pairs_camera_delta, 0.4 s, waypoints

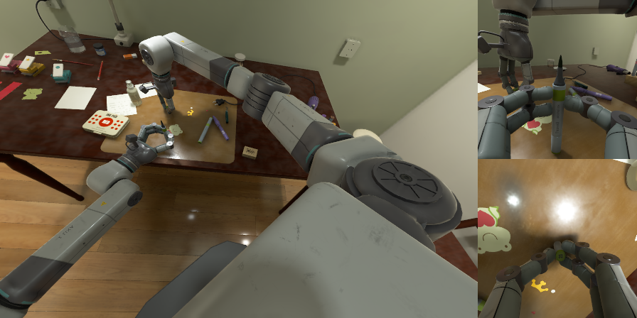R -298 -219 744, -19 46 87, -56 -77 30, 5, tips 0 -11 146, 12 14 147, -12 9 147. L -255 -103 613, 47 -71 52, 87 47 -15, 10, tips 0 15 129, 12 -12 130, -12 -12 130. Camera 582, 14 -53 -84

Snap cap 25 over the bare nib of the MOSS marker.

R: position x=+2 y=-7 z=-11 rotation rx=+0.0 ry=+0.1 rz=+0.1 grip=-5 thumb thumb_x=+0 thumb_y=+9 thumb_z=-3 index index_x=+0 index_y=-7 index_z=-2 middle middle_x=+0 middle_y=-5 middle_z=-2 | L: position x=+0 y=+0 z=+0 grip=-10 thumb thumb_x=+0 thumb_y=-7 thumb_z=-4 index index_x=+0 index_y=+7 index_z=-4 middle middle_x=+0 middle_y=+7 middle_z=-3
